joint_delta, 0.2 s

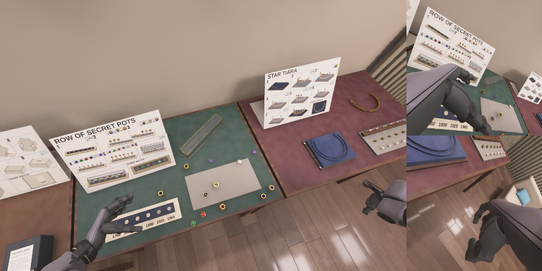R joints -62 78 88 47 -39 96, 139 -693 68, -29 26 -92, 21 -92 -33, 19, tips 15 22 108, 23 71 110, 5 43 74, -11 40 66, -27 38 60. L joints -26 23 135 51 -51 51, 369 170 237, 9 -90 -43, -95 -20 22, 96, tips 15 12 123, 26 -105 124, 5 -106 125, -16 -106 122, -40 -102 103. Torso joints 581. Base. Head -17 60. Camera 223 -20 877, 47 -15 -87, -30 -96 0

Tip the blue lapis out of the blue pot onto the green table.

R498495525552527324501t500500500i499500500m500500500r500500500l500500500 L500499500500499500500t500500500 B500500500
